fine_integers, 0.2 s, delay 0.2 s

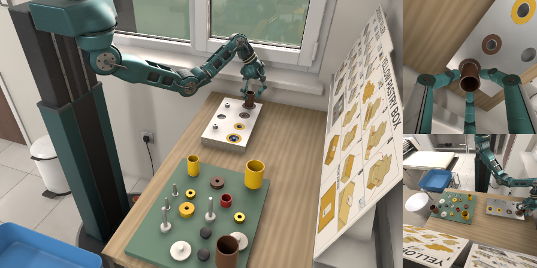R 457 445 103, 0 0 -100, -96 -26 0, 44, tips 0 -30 152, 26 15 152, -27 15 152. Base. Camera 793 -720 810, -35 71 -61, 90 44 -1
45706,44519,10286,24927,-19041,11,4440,0,-3036,15230,2616,1510,15216,-2679,1546,15200,0,0,0

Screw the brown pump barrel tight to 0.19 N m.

45788,44477,10283,28345,-13560,-36,4551,0,-3046,15237,2602,1487,15218,-2707,1589,15195,-1,0,0
